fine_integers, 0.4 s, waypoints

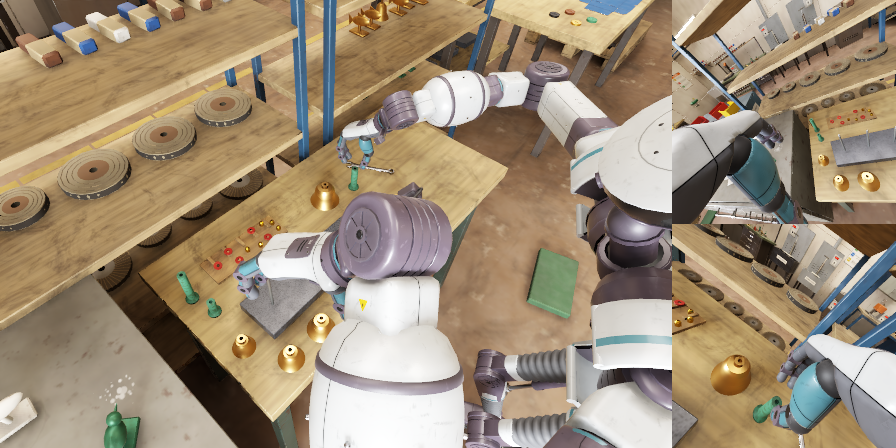R 700 -406 123, 0 1 -100, 96 -27 0, 40, tips 21 28 153, 34 88 155, 9 88 154. L 581 275 461, 0 0 -100, -100 0 0, 119, tips 21 14 152, 30 -130 154, 6 -130 154. Base. Camera 445 544 992, 20 -61 -77, -94 -34 3
70008,-40556,12330,-25004,-18980,-92,3963,2144,2809,15340,3406,8836,15514,887,8787,15444,58148,27479,46078,22221,-22202,-31,11900,2148,1365,15190,2992,-12960,15360,582,-13011,15449,0,0,0

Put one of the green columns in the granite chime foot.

70020,-40590,12002,-25007,-18983,-101,3838,2135,3011,15341,3407,8633,15516,885,8697,15447,58160,27484,46064,22220,-22200,-35,11900,2148,1365,15190,2991,-12960,15360,582,-13011,15449,2,-3,2
